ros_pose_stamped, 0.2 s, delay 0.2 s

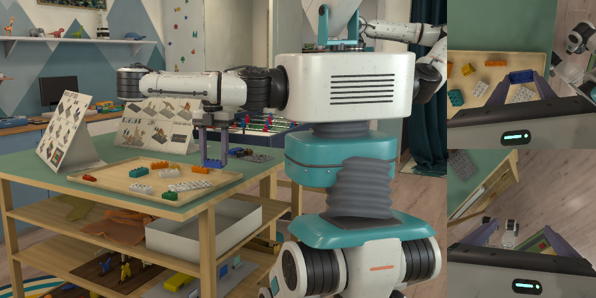R 369 -218 232, 0 0 -100, -2 -100 0, 128. L 319 295 64, 0 0 -100, -60 -80 0, 62. Base. Camera -982 537 394, 96 -20 -22, -21 -98 -2
right_pose: {position: {x: 0.3691, y: -0.2182, z: 0.2325}, orientation: {x: -1.000, y: 0.011, z: -0.002, w: 0.001}}
right_gripper: {position: 0.1280}
left_pose: {position: {x: 0.3186, y: 0.2950, z: 0.0636}, orientation: {x: 0.948, y: -0.317, z: 0.001, w: 0.000}}
left_gripper: {position: 0.0622}
base: {forward: 0.0000, left: 0.0000, turn_left: 0.000}

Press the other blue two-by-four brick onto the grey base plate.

right_pose: {position: {x: 0.3693, y: -0.2183, z: 0.2322}, orientation: {x: -1.000, y: 0.011, z: -0.002, w: 0.001}}
left_pose: {position: {x: 0.3886, y: 0.2343, z: 0.0783}, orientation: {x: 0.992, y: -0.127, z: 0.000, w: 0.000}}
left_gripper: {position: 0.0512}
base: {forward: 0.0001, left: 0.0000, turn_left: 0.000}
